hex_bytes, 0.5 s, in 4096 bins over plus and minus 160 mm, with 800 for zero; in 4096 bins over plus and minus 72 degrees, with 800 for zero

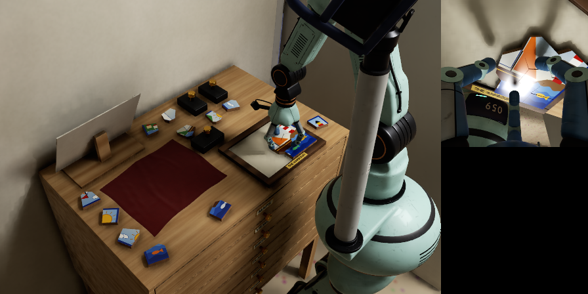R 192 982 1077, 0 100 -1, 75 0 66, 63, tips 0 -38 147, 35 20 147, -35 20 146. Base. Camera 1027, 0 69 73, 100 0 0

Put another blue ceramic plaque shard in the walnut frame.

80DCAF79A8048015258E5800800800800800800800800800800800800
